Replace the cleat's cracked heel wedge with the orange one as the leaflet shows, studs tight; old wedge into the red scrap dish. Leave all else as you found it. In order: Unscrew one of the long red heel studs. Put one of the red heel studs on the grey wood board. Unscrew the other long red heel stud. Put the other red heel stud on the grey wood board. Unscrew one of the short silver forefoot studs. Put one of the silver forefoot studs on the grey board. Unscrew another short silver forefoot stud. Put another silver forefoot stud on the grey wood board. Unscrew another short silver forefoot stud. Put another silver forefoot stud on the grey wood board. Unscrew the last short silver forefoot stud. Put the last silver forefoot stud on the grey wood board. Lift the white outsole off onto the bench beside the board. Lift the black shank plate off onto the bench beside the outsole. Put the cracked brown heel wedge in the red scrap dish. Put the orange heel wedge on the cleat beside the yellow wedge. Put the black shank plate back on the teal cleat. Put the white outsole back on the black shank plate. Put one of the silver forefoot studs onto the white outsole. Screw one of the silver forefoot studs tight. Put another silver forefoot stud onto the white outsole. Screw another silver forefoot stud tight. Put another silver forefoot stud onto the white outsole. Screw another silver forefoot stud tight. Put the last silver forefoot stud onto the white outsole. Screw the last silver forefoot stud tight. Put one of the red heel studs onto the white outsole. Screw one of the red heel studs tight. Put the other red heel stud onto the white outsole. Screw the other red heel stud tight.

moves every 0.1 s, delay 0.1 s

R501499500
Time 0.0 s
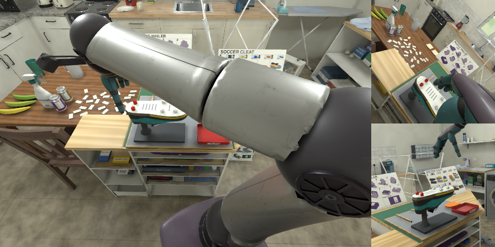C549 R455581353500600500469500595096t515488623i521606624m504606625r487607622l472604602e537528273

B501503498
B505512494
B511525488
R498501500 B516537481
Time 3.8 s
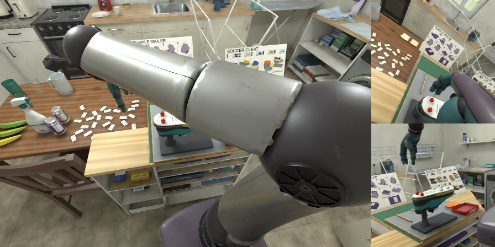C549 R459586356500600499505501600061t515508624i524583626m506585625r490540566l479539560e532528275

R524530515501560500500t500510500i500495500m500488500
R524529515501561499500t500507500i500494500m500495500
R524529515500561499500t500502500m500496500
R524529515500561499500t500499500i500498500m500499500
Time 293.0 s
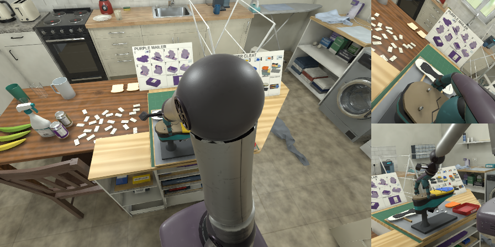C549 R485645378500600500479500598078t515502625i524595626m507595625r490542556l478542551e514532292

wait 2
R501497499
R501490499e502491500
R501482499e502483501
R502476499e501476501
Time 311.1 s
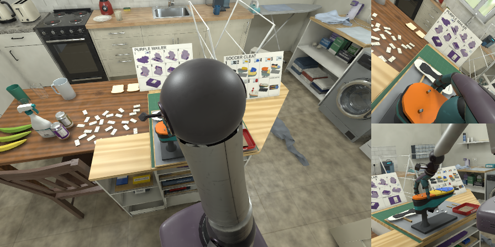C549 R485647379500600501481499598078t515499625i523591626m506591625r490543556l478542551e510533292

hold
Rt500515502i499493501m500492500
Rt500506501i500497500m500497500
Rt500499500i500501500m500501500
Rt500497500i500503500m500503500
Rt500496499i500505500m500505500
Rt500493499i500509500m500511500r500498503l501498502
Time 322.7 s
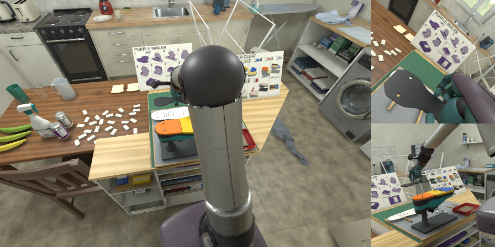C549 R492636407500600500481500598022t517521607i517570608m506545562r490542556l478542551e515536308

R514502432
R511509445500500500500
R508517461
R505521479
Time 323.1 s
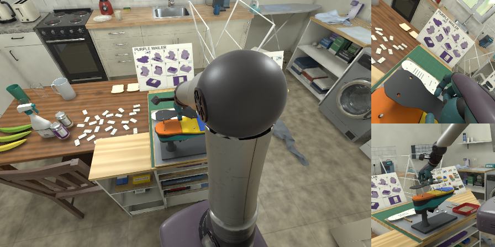C549 R496636386499600501481499598022t517521607i517570608m506545562r490542556l478542551e521530292

R503520490
hold
R501507498
hold
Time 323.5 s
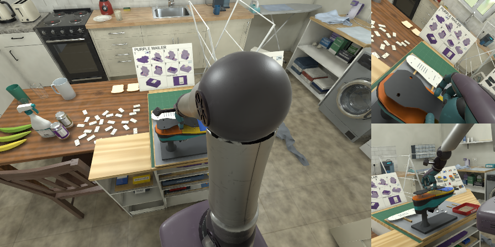C549 R497643380500600500481500598022t517521607i517570608m506545562r490542556l478542551e520530291

hold
hold
hold
R501500500501500502500
R501500501501500503500
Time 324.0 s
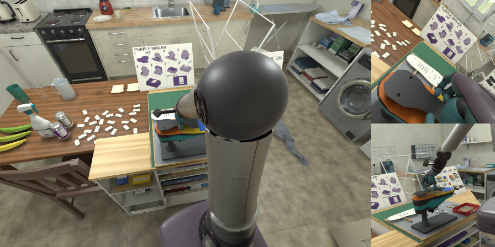C549 R497644380500600500481500598022t517521607i517570608m506545562r490542556l478542551e520531292

R501500501
hold
hold
hold
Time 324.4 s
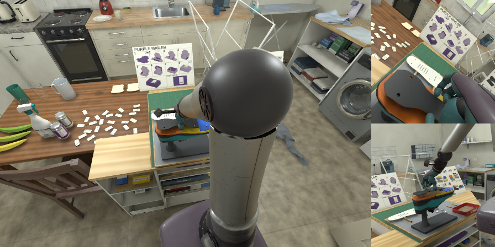C549 R497644381497600501481498598022t517521607i517570608m506545562r490542556l478542551e522531293

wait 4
R501500499
R501502499
R501503499e499504499
R501504499e499506499
R501504499e500507498
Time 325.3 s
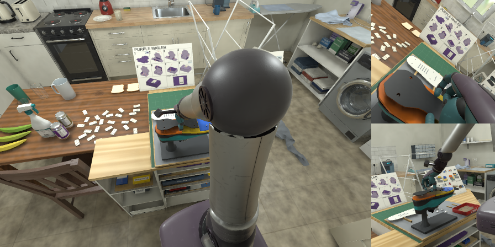C549 R497644381497600501481498598022t517521607i517570608m506545562r490542556l478542551e521531293

R501504499e500506499
R501505499e500506500
R501505499e500506500
R501505499e500506500
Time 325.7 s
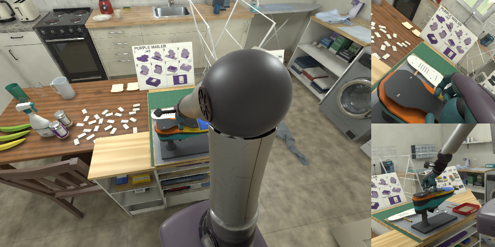C549 R497644381497600501481498598022t517521607i517570608m506545562r490542556l478542551e521531293

R501504499e500505500
R501503499e500504500
hold
hold
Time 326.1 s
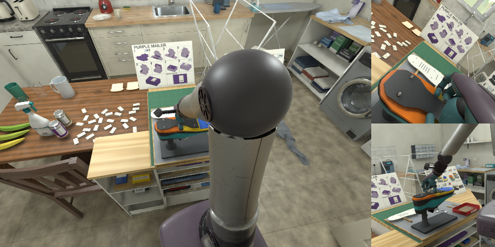C549 R497644381497600501481498598022t517521607i517570608m506545562r490542556l478542551e521531293

hold
R501500500t500514495i502487495r500501500
Rt500505498i501495498
Rt500499500i500501500r500499500
Rt500497500i500503500r500499500
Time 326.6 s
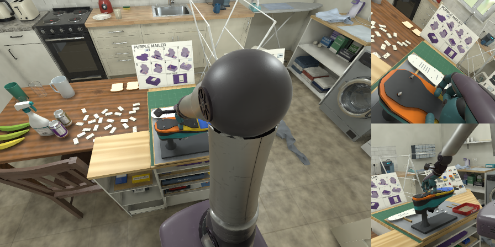C549 R497644381497600501481498598022t517521607i517571608m506545562r490543556l478542551e521531293

Rt499494501i499505500
Rt499495500i499507500m500499505r500499502l500500503
Rm500498507r500499506l500499503
Rt499499500m500498508r500499506l501498506
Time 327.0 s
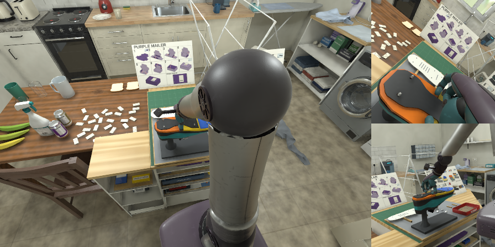C549 R497644381497600501481498598029t516516608i516575608m506544563r490542557l478542551e521531293

Rm500500506l500499503
Rt500501500m500501505r500500502
R501498499r500500502l500500502
R501494499
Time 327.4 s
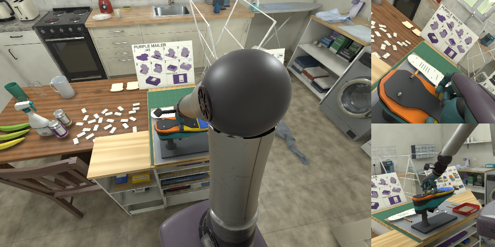C549 R497644381497600501481498598030t515515607i516578608m506543572r490541562l478540556e521531293

R501487499r500500502
R501478499500500499500r500500502l500500502
R501471499499500498500
R501470499
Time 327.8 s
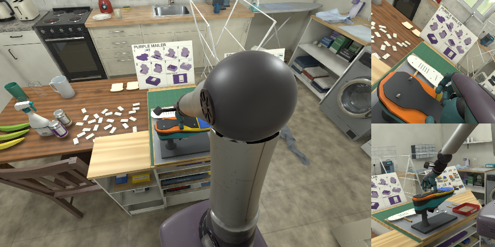C549 R497641381497600501481499598030t516516607i516578608m506544574r490540565l478540558e522530290

R501475499499500498500l501499501
R501483500
hold
hold
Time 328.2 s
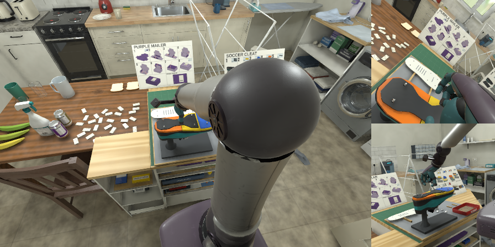C549 R497632381499600500481500598030t516516607i516578608m506544574r490540566l479539560e524529285

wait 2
Rt500499500i500500501
Rt501496507i500506509m500500510
Rt502487514i502516516m499510531
Rt500479515i506523514m499538547
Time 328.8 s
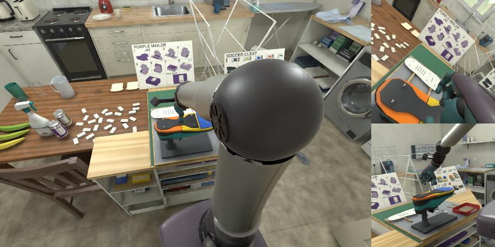C549 R497632381500600500481500598032t516515609i516580611m506543576r490540566l479539560e524529285

Rt498478509i505518507m500554540
Rt499484503i506507502m501546521
Rt499492500i503504500m501529503
Rm501514499
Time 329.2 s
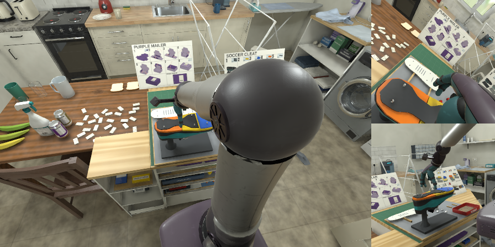C549 R497632381500600500481500598092t515491624i521604625m506592626r490540566l479539560e524529285

hold
R501499503m500504500
R499500511
R496500525
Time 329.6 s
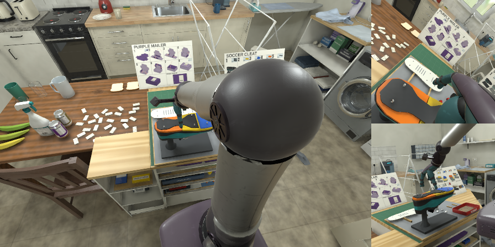C549 R497632381500600500481500598096t515488623i523606624m506606625r490540566l479539560e524529285

R493500542
R490499558500501500500
R488500569
R487502574
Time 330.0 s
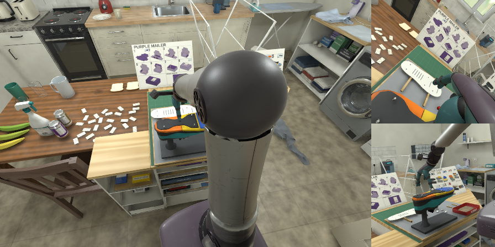C549 R495632393500600500481500598096t515488623i523606624m506606625r490540566l479539560e519531294

R487506576
R487514574
R488526570502500501500
R489541562
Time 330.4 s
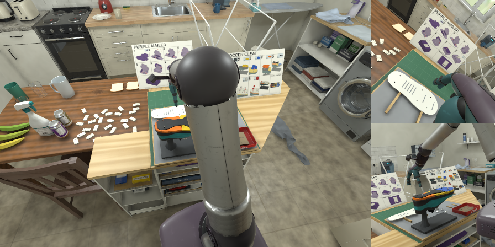C549 R490633417500600499482501598096t515488623i523606624m506606625r490540566l479539560e512540314

R492555550
R494565538502501501500
R496572526
R497574519503501500500
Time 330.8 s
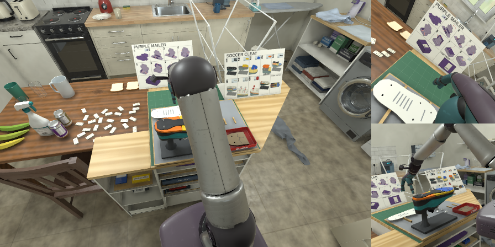C549 R487652436500600500482500598096t515488623i523606624m506606625r490540566l479539560e508558336

R498572514
R498563510
R499549505
R500532501
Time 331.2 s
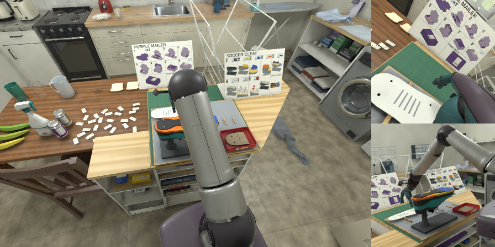C549 R486674441500600502483498598096t515488623i523606624m506606625r490540566l479539560e506571345

R501517499
hold
R501502499
hold
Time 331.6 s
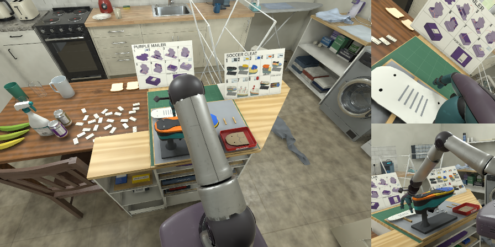C549 R486681442500600502483498598096t515488623i523606624m506606625r490540566l479539560e505573346

hold
R501504499
R501509499
R501513499
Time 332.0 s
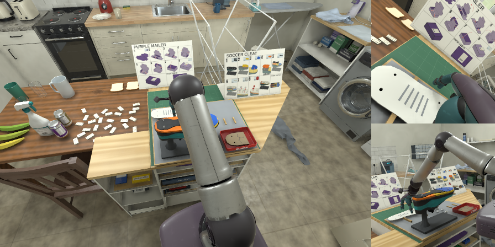C549 R486682442500600502483498598096t515488623i523606624m506606625r490540566l479539560e505573347

R500514500
R500512499
R500510499
R501506499
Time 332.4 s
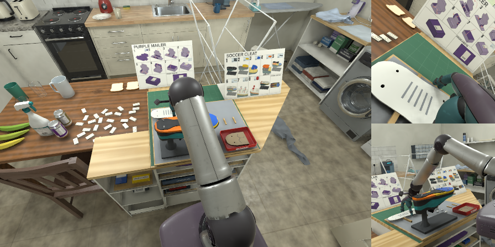C549 R486686442500600502483498598096t515488623i523606624m506606625r490540566l479539560e505576348

hold
hold
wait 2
Rt500509501i500492501m500489500
Rm500488500
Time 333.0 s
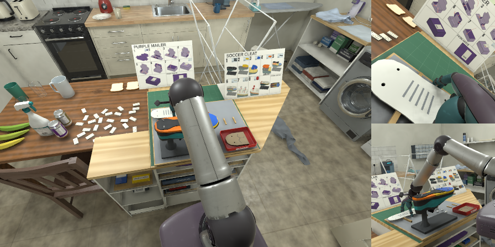C549 R486687442500600502483498598096t515488623i523606624m506606625r490540566l479539560e505577349

Rt500508501i500493501m500489500
Rt500503501i500499500m500499500
Rt500513502i500495501m500495500r500500499l500500499
Rt500526503i500490502m500490501r500500497l500500497
Rt501535501i500485502m500484500
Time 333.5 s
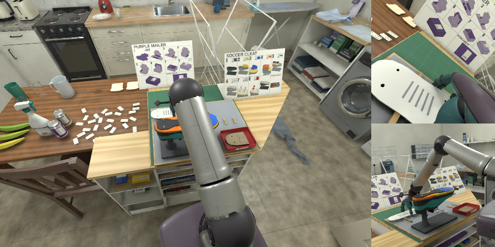C549 R486687442500600502483498598090t516494624i523598625m506600625r490540565l479539559e505577349

Rm500483500r500500497l501500497
Rt500531501i499484502r500500497l501501497
Rt500531500
Rr500500497l500500498
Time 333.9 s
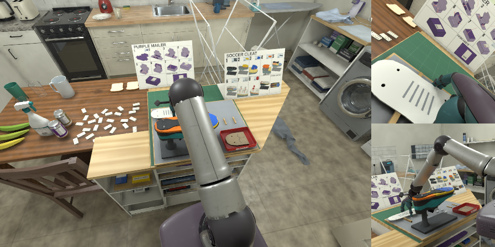C549 R486687442500600502483498598088t515496625i524598626m506600625r491540561l479540555e505577349

Rr500500497l500500498
hold
hold
Rr499501498l500501498
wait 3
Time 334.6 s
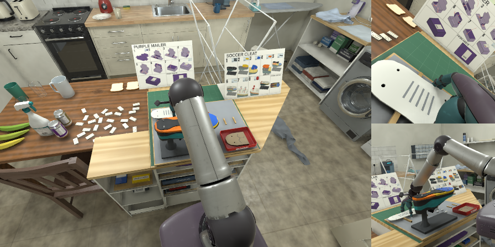C549 R486687442500600502483498598088t515496625i524598626m506601625r490541557l479541551e505577349

Rt501531501r500502499l500501500
hold
R501497499
R501491499
R501481499
R501468499
R501455498
